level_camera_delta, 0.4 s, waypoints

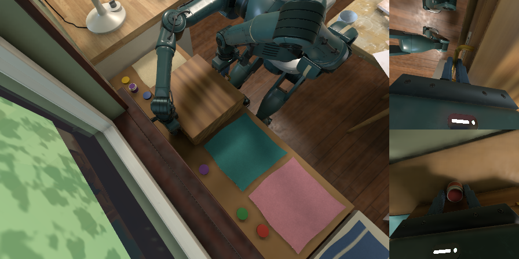R -188 791 299, -6 100 -3, -65 -1 76, 45. L 61 740 539, 1 100 0, -77 0 -64, 10. Base. Camera 829, -10 93 34, 99 10 0

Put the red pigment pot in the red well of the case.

R500497500500500500481 L500500500500501500498 B500500500
